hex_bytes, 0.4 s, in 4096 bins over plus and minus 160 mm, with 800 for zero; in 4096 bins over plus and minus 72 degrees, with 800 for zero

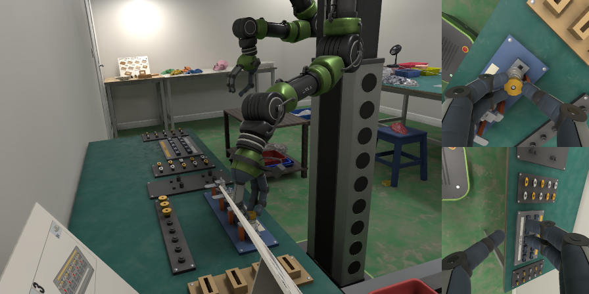R 52 201 1296, -42 88 -22, -78 -48 -40, 26, tips 0 -22 145, 12 21 147, -12 21 147. L 44 380 668, 1 100 1, -62 2 -78, 16, tips 0 17 145, 12 -17 147, -12 -16 146. Base. Camera 450, -2 31 95, 100 6 0

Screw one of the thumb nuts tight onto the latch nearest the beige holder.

800800800800800800CC28008008008008008008008008008037FC7FB8047F45ACCE480084E80E8007B680C8007B580A800800800
